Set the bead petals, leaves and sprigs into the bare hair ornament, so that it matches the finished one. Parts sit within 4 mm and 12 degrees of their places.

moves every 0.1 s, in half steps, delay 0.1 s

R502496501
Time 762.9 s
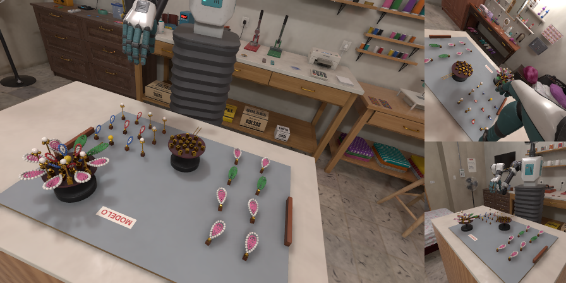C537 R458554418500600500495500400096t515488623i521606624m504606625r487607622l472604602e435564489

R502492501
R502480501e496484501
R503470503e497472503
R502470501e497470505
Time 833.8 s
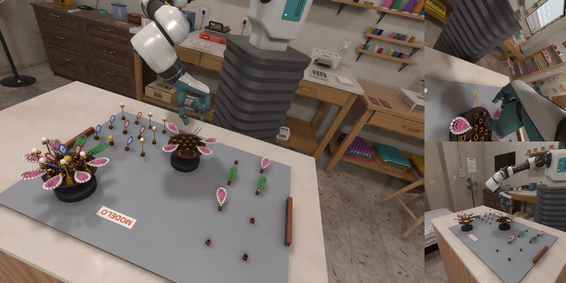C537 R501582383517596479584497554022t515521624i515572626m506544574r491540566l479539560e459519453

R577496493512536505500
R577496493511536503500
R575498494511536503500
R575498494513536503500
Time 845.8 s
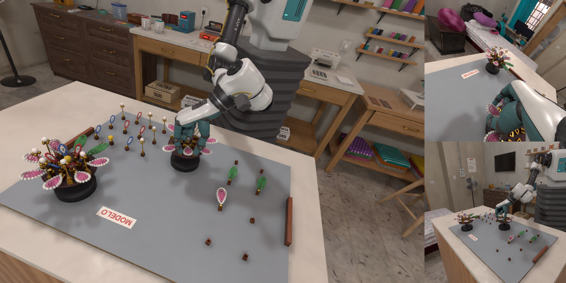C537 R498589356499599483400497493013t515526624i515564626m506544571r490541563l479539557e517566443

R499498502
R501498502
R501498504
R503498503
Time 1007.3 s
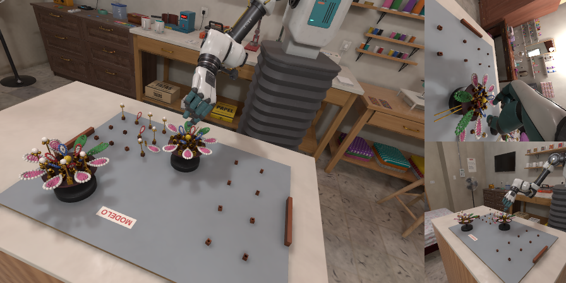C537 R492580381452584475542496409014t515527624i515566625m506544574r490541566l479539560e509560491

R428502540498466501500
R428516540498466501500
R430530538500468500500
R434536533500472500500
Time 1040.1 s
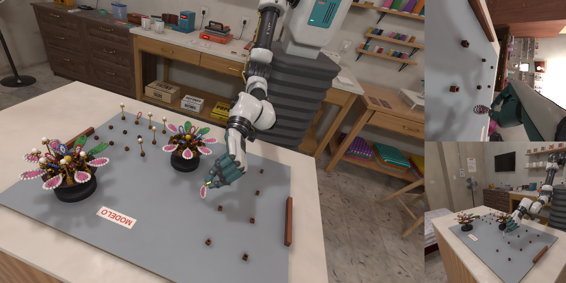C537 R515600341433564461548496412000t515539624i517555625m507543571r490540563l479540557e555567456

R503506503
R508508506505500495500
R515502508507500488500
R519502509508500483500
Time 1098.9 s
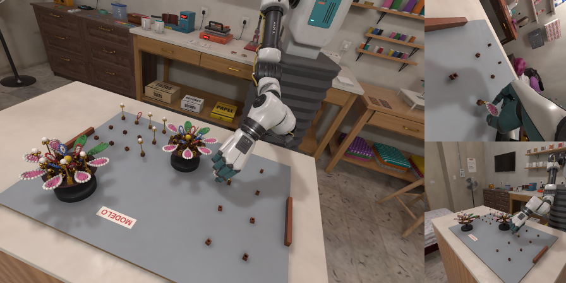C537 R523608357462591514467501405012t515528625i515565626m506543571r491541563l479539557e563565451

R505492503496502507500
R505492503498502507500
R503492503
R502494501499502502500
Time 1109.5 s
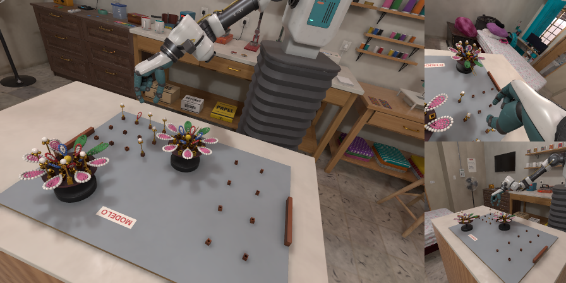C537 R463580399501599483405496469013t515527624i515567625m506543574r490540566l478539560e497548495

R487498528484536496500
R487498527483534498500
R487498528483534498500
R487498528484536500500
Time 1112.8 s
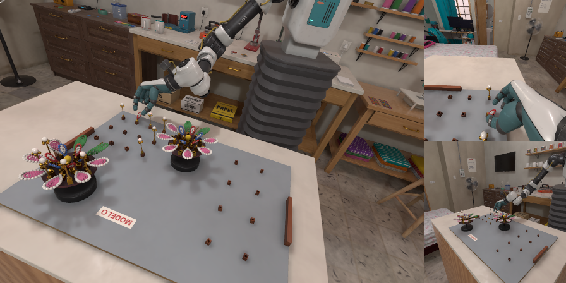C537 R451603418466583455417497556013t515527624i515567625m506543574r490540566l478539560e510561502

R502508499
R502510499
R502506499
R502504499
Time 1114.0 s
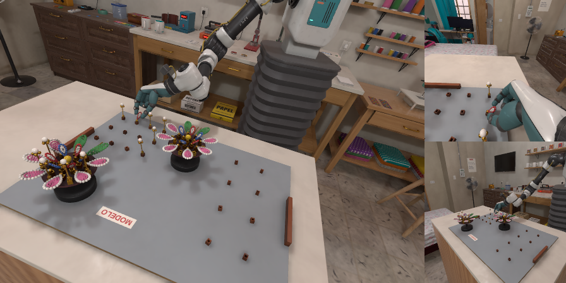C537 R451606418466582455417497556006t515532624i515562626m506543574r490540566l478539560e512562502

Rt500501500i500498500
Rt500502499i500497499m500500499r500500499l501500498
Rm500500498r500501498
Rm500500497l501500498
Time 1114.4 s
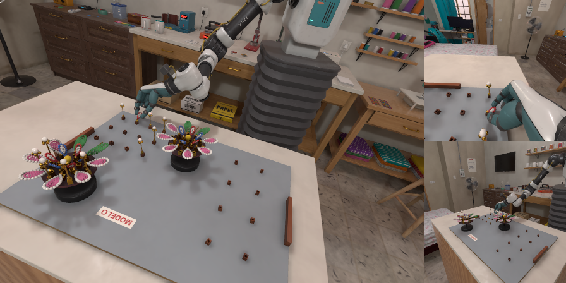C537 R451606418466582455417497556005t515532624i515560626m506544572r490541564l479539558e512562502

Rt500503499r500501498l500500498
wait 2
R501496498501500498500
R501494498505500496500
R499492496507500494500
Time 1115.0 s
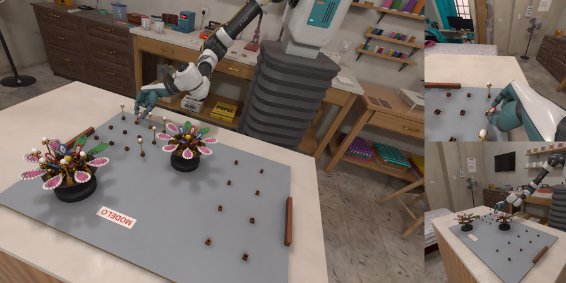C537 R451606418467583455417498556005t515532624i515560626m506544571r490541563l479539557e512562501

R499492498507500494500
R499492498
R501492498503500497500
Ri500497499m500500499r500500499
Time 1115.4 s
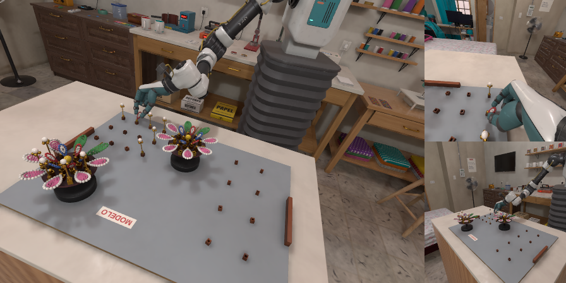C537 R451605418470586458417498556003t515533624i516559625m506543571r490541563l479539557e510561500

hold
Rt500501500
Rt500502501i500497501m500500504r500499504l500500503
Rt500493501i499507501m500500502r500500502l500500502
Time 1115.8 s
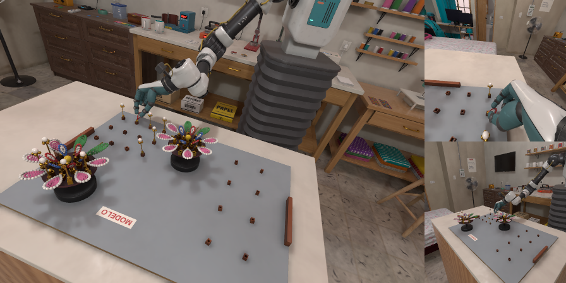C537 R451605417471586459417499556001t515535624i516557625m506543571r490541563l479539557e510561500

Ri499510500m500500502r500500502
Ri499512499m500500501r500500501l500500501
Ri500506500
Ri500502500
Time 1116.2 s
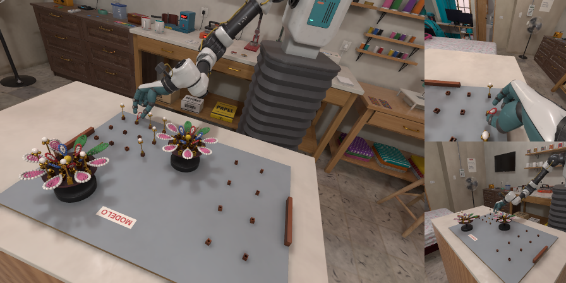C537 R451605417471586459417499556012t515528625i515567625m506543574r490540565l478539559e510561500

Rt500499500
hold
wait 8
R503500503495500505500
R505502505492500510500
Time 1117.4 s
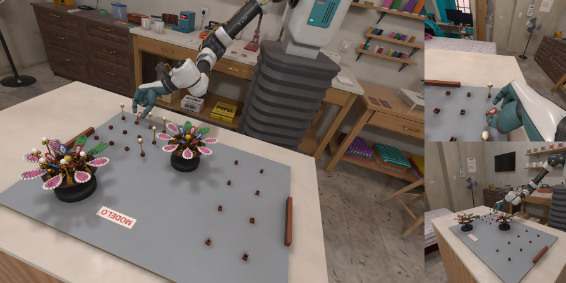C537 R451605418469585458417498556014t515527625i515567625m506543574r490540566l478539560e511561500

R507504504494500510500
R504502501496500507500
R502502499
R502500499
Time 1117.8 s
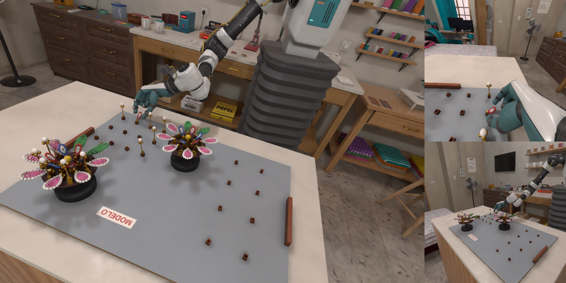C537 R451606418465582455418496556014t515527625i515567625m506543574r490540566l478539560e513563502

hold
Rt500506500i500496500
hold
Ri500496500
Rt500505500i500495500
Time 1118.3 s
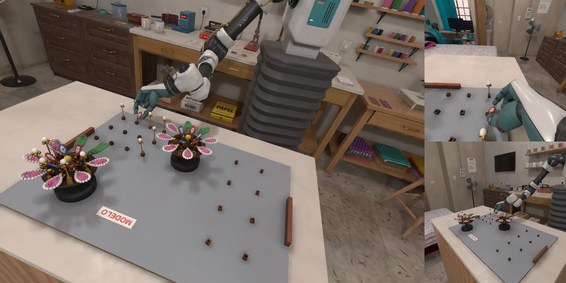C537 R451606418465582455418496557007t515532625i515564625m506543574r490540566l478539560e513563502

Rt500505500
Rt500501500i500499500
Rt500502499i500497499m500500499r500500499l501500499
Rm500500498r500500498l501500498
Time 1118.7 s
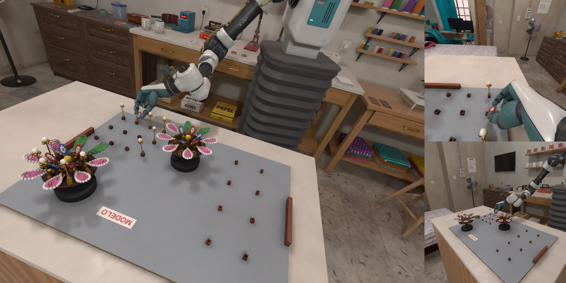C537 R451606418465582455418496557005t515533625i515563626m506543574r490540566l478539560e513563502

Rt500505499i501495499m500500497
Rr500500498l500501498
hold
hold
R501496498504500499500
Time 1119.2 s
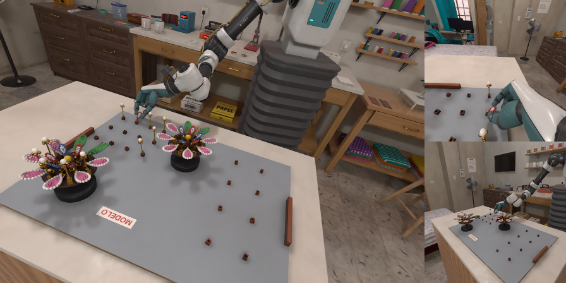C537 R451606418465582455418496557004t515534625i516562626m507544571r490540563l479540557e513563502

R501494498506500500500
R501492496508500500500
R501492496510500499500
R503492495508500498500
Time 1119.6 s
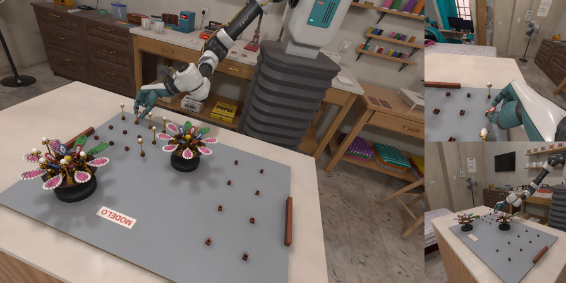C537 R451605417466585460417493556004t515534625i516562626m507544571r490540563l479540557e513563499

hold
R502494499502500501500
hold
hold
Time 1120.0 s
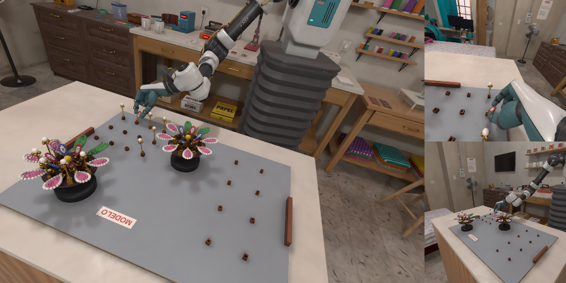C537 R451605417466586462418492556004t515534625i516562626m507544571r490540563l479540557e513563498

hold
R502496499
R502494499
hold
R502494499
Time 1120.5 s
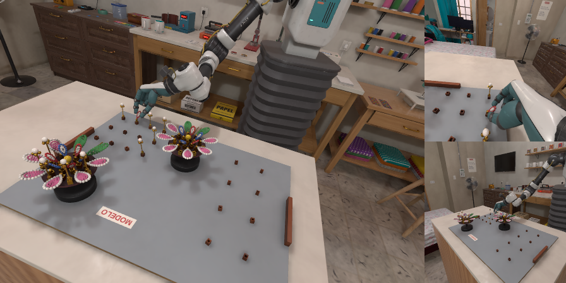C537 R451605417466586462418492556004t515534625i516562626m507544571r490540563l479540557e513563498

R502492499
R502488499
R502482501
R502474499
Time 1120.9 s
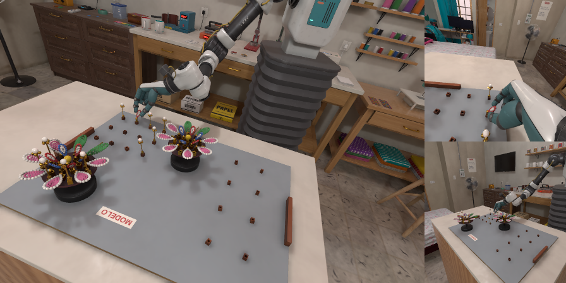C537 R451603417466586462418492556004t515534625i516562626m507544571r490540563l479540557e512563499

R505466495500496500500t501505499i500496499m500500499r500501499
R507460488500492500500
R510452476500482500500
R513446465500474500500
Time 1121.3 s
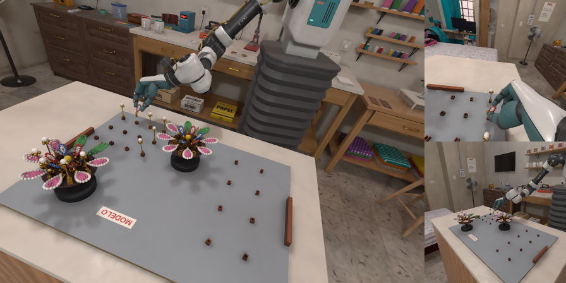C537 R452596416467586460415492553004t515534625i515562626m507544570r490541562l479540557e510561499

R517440456500466500500
R520438451499462498500
R520438451499460498500
R520444453500462500500
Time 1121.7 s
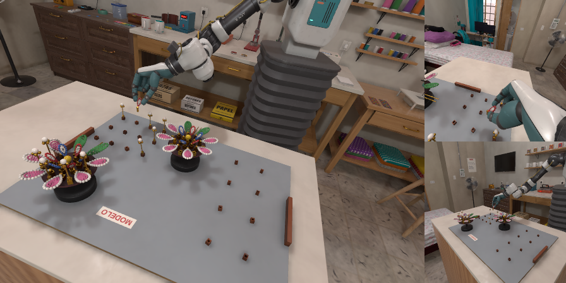C537 R455585406479586454405493530004t515534625i515562626m507544570r490541562l479540557e504555500

R521456455500462500500
R519472457500462500500
R520486459500460500500
R520492459500460500500
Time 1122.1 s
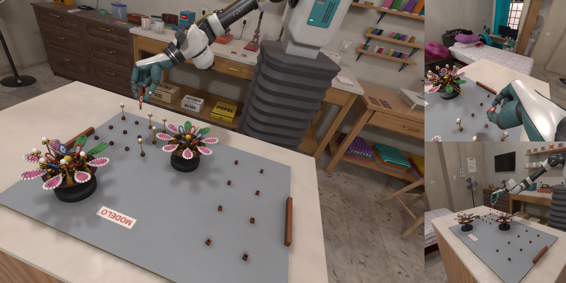C537 R459577397492586450400492503004t515534625i515562626m507544570r490541562l479540557e497549500

R520496461500462500500
R521496463498462501500
R520498466498462499500
R520496468499462498500
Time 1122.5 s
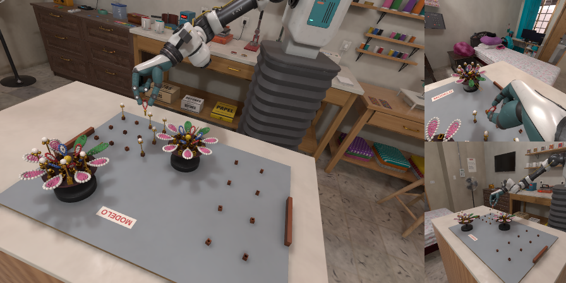C537 R464577388508586450404493472004t515534625i515562626m507544570r490541562l479540557e495545500

R520496468500462500500
R520496468500460500500
R521498471500460500500
R522496473500462500500
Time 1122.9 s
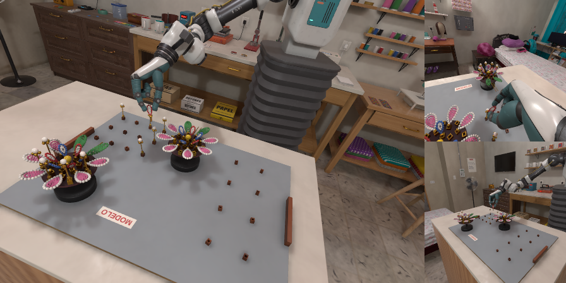C537 R469577382522586454416493446004t515534625i515562626m507544570r490541562l479540557e494544497

R522496473500462500500
R522496475500462500500
R521496478500462500500
R521496480500462500500
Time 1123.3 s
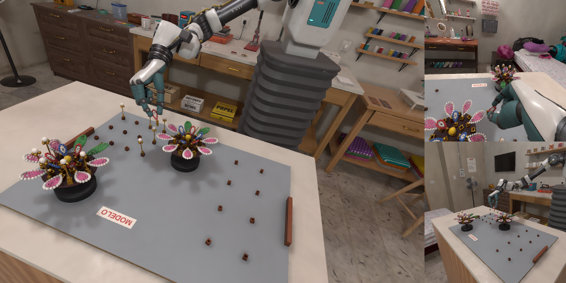C537 R473577377533586461431493428004t515534625i515562626m507544570r490541562l479540557e493544494

R522496482500460500500
R524498483500460500500
R523498485500462500500
R523496485500462500500
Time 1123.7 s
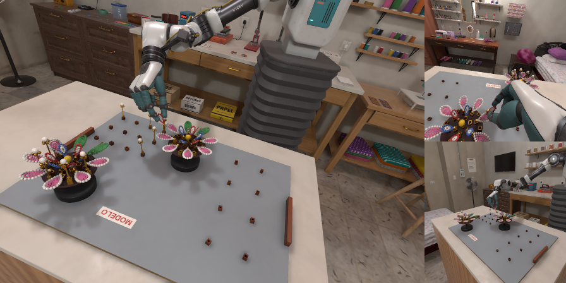C537 R478577373544586473457494410004t515534625i515562626m507544570r490541562l479540557e494543485

R523496487500462500500
R526496489500460500500
R525496491501460502500
R525500493501462502500
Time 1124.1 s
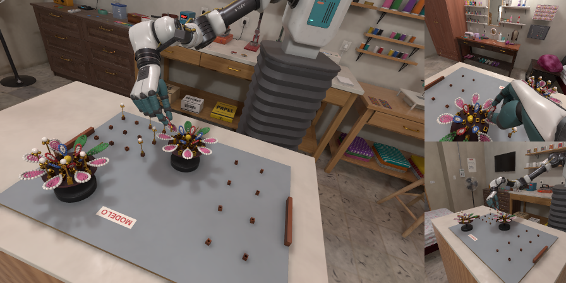C537 R482577371550586486484494402004t515534625i515562626m507544570r490541562l479540557e497543474

R524508496500462500500
R524518498500464500500
R522522498500470500500
R516522500500476500500
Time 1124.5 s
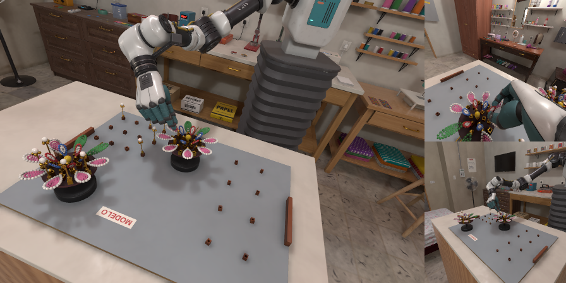C537 R487580370552586498506494400004t515534625i515562626m507544570r490541562l479540557e500542465

R511516501500486500500
R507508504
R504500505
R501496504501500502500
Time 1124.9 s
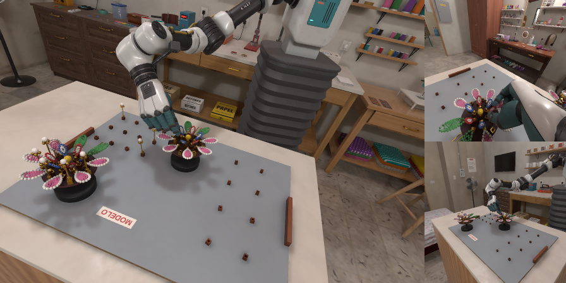C537 R488584370552585503515494401004t515534625i515562626m507544570r490541562l479540557e503541459

hold
hold
hold
hold
R504496505
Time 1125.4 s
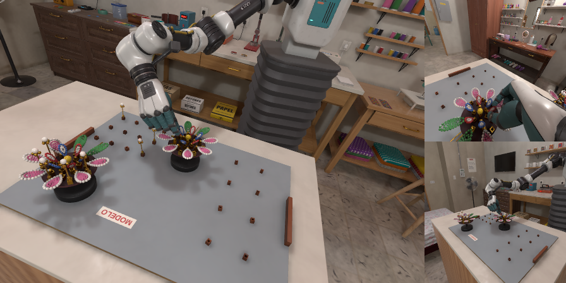C537 R488584370551586503515494401004t515534625i515562626m507544570r490541562l479540557e503541458

R504496507
hold
hold
hold
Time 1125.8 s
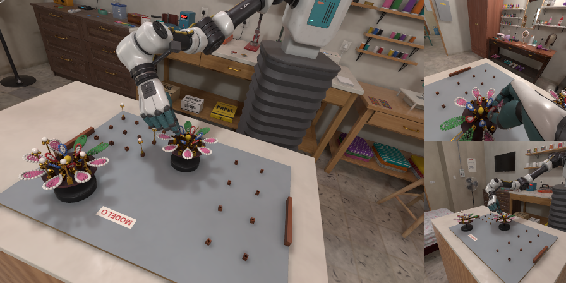C537 R488584371551586503515494401004t515534625i515562626m507544570r490541562l479540557e503541459

hold
Rt500504499
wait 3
R503498503498496499500
R503500503496494499500
R504502501496492499500
